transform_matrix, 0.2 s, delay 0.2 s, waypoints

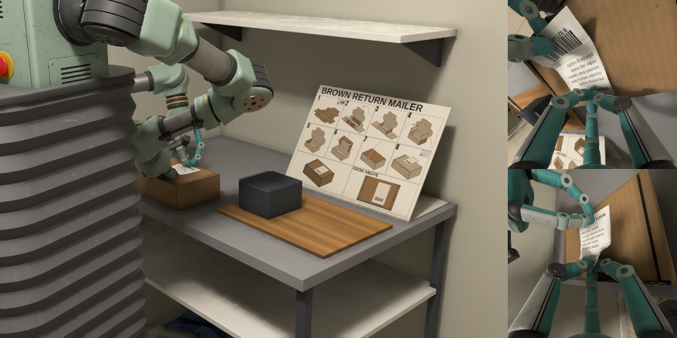R 449 27 87, 75 34 -56, -51 -23 -83, 0, tips 0 -8 146, 4 5 145, -8 3 144. L 545 16 85, -15 -32 -94, 24 91 -35, 0, tips 0 2 145, 6 -6 148, -7 -5 147. Base. Camera -742 -944 592, 82 48 -31, 51 -86 1
right matrix: 0.411 -0.512 0.755 0.449 -0.912 -0.232 0.339 0.027 0.002 -0.827 -0.562 0.087; gripper: 0.000; thumb: 0.000 -0.008 0.146; index: 0.004 0.005 0.145; middle: -0.008 0.003 0.144
left matrix: -0.959 0.240 -0.152 0.545 0.277 0.907 -0.318 0.016 0.061 -0.347 -0.936 0.085; gripper: 0.000; thumb: 0.000 0.002 0.145; index: 0.006 -0.006 0.148; middle: -0.007 -0.005 0.147
base: 0.000 0.000 0.000

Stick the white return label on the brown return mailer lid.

right matrix: 0.411 -0.511 0.755 0.449 -0.912 -0.233 0.338 0.027 0.003 -0.827 -0.562 0.087; thumb: 0.000 0.001 0.141; index: -0.007 -0.004 0.137; middle: 0.002 -0.001 0.138
left matrix: -0.959 0.241 -0.152 0.533 0.278 0.910 -0.307 0.020 0.065 -0.337 -0.939 0.101; thumb: 0.000 -0.002 0.144; index: -0.003 0.001 0.143; middle: 0.000 0.000 0.143
